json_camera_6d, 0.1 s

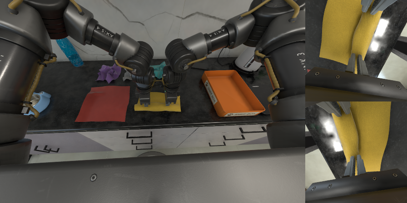R 84 7 572, 0 57 82, -2 -82 57, 7. L -36 12 571, 0 56 83, 4 83 -56, 8. Base. Head -3 56. Camera 518, 0 -56 -83
{"right": {"position": [0.084, 0.007, 0.572], "rotation": [-1.000, 0.018, -0.017, -0.024, -0.825, 0.565], "gripper": 0.007}, "left": {"position": [-0.036, 0.012, 0.571], "rotation": [0.999, -0.037, 0.020, 0.042, 0.825, -0.564], "gripper": 0.008}, "base": [0.000, 0.000, 0.000], "head": [-0.054, 0.979]}

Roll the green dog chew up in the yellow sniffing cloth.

{"right": {"position": [0.084, 0.003, 0.578], "rotation": [-1.000, 0.017, -0.019, -0.025, -0.827, 0.562], "gripper": 0.009}, "left": {"position": [-0.036, 0.007, 0.576], "rotation": [0.999, -0.036, 0.023, 0.043, 0.827, -0.561], "gripper": 0.009}, "base": [0.000, 0.000, 0.000], "head": [-0.054, 0.979]}
